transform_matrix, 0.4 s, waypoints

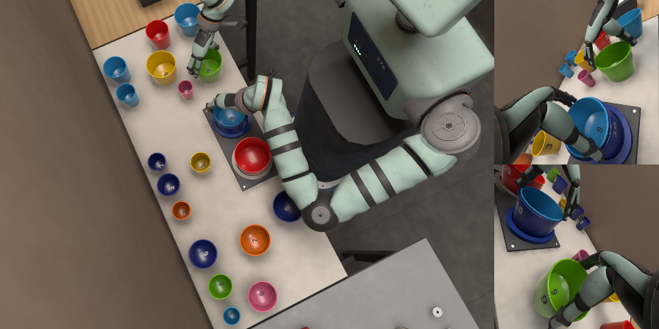R 433 -270 66, 0 0 -100, 89 45 0, 81, tips 12 -14 102, 18 89 104, 4 86 105. L 437 -100 89, -2 -3 -100, -83 56 0, 81, tips 13 12 103, 18 -88 105, 3 -88 105. Base. Camera 546 258 1050, -9 -20 -98, -90 44 -1
right matrix: -0.454 0.891 0.000 0.433 0.891 0.454 0.000 -0.270 0.000 -0.001 -1.000 0.066; gripper: 0.081; thumb: 0.012 -0.014 0.102; index: 0.018 0.089 0.104; middle: 0.004 0.086 0.105
left matrix: -0.563 -0.826 -0.019 0.437 -0.825 0.564 -0.031 -0.100 0.036 -0.002 -0.999 0.089; gripper: 0.081; thumb: 0.013 0.012 0.103; index: 0.018 -0.088 0.105; middle: 0.003 -0.088 0.105
base: 0.000 0.000 0.000

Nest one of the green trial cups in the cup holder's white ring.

right matrix: -0.462 0.887 -0.007 0.433 0.887 0.462 0.000 -0.270 0.004 -0.006 -1.000 0.066; gripper: 0.073; thumb: 0.013 -0.001 0.105; index: 0.018 0.085 0.106; middle: 0.004 0.082 0.106
left matrix: -0.563 -0.826 -0.016 0.437 -0.826 0.563 -0.023 -0.100 0.028 0.000 -1.000 0.089; gripper: 0.070; thumb: 0.013 0.005 0.105; index: 0.018 -0.082 0.107; middle: 0.003 -0.084 0.105
